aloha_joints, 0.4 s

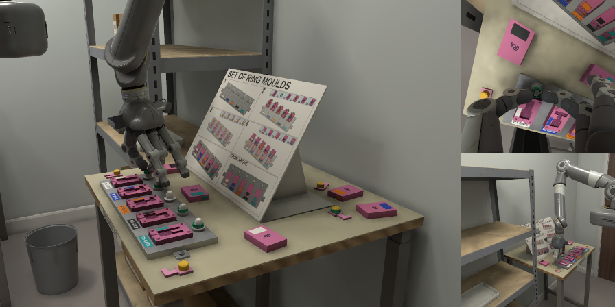R joints 2 62 29 132 73 -39 31, 380 155 39, 11 -4 -99, 33 -94 8, 13, tips 0 -21 158, 30 100 173, 0 15 160, -30 100 174. Torso joints 982. Base. Camera 95 -827 376, 45 85 -28, 89 -46 0
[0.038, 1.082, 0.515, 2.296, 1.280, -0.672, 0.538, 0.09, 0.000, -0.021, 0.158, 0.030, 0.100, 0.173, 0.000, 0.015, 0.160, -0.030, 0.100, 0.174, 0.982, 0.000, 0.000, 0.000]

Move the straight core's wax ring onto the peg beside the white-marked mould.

[0.035, 1.112, 0.507, 2.281, 1.254, -0.682, 0.558, 0.00, 0.000, -0.017, 0.156, 0.030, 0.100, 0.173, 0.000, 0.010, 0.157, -0.030, 0.100, 0.174, 0.982, 0.000, 0.000, 0.000]
